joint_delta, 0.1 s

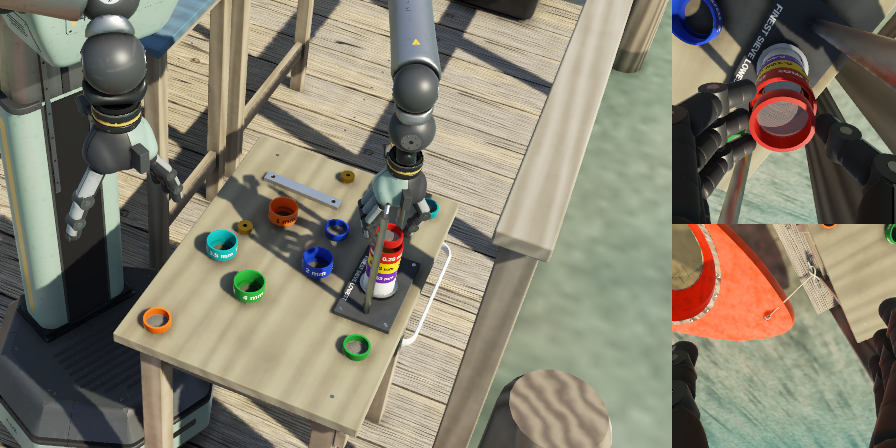R joints -40 141 55 108 -79 35 61, 497 -244 433, 0 0 -100, 0 100 0, 126, tips 0 -75 145, 23 74 147, 0 74 147, -23 74 147. L joints 95 35 -112 84 -71 5 14, 585 247 158, 0 1 -100, 58 82 1, 46, tips 0 32 145, 23 -28 146, 0 -32 147, -23 -28 146. Torso joints 793. Base. Camera 1297 -751 1334, -46 55 -70, 69 72 11

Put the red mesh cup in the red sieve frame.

L490500498496509494497485t500498500i500500500m500503500r500501500 B500500500
